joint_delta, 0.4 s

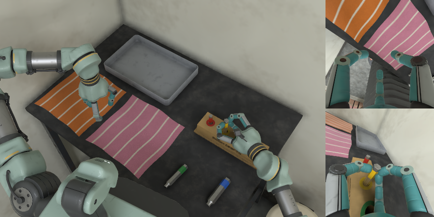R joints 39 44 -46 104 -97 26 -128, 590 -95 101, 57 81 -16, 82 -58 -1, 9, tips 0 -26 131, 6 1 130, -5 0 130. L joints 130 56 -124 119 -101 97 -5, 409 297 168, 0 0 -100, 87 -50 0, 60, tips 0 38 147, 33 -19 147, -33 -19 147. Torso joints 302. Base. Camera -110 -266 1153, 50 31 -81, 46 -89 -5

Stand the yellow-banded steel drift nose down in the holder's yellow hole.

R541514467509426548578499t500505497i489497492m511496492 L500500500500500500500501t500500500i500500500m500500500 B500500500
